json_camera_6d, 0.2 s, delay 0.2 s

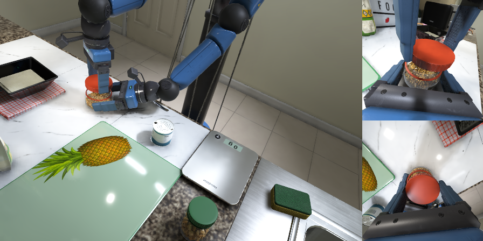R -259 -123 757, -19 73 66, -53 -64 55, 81. L -264 -76 793, -99 11 5, -4 -68 73, 87. Camera 549, 19 -72 -66
{"right": {"position": [-0.259, -0.123, 0.757], "rotation": [-0.825, 0.247, -0.509, -0.533, -0.642, 0.551], "gripper": 0.081}, "left": {"position": [-0.264, -0.076, 0.793], "rotation": [-0.113, -0.725, -0.680, -0.035, -0.681, 0.732], "gripper": 0.087}}

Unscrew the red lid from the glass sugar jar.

{"right": {"position": [-0.295, -0.173, 0.799], "rotation": [-0.941, 0.057, -0.333, -0.278, -0.689, 0.669], "gripper": 0.067}, "left": {"position": [-0.255, -0.078, 0.790], "rotation": [-0.113, -0.725, -0.679, -0.036, -0.680, 0.732], "gripper": 0.094}}
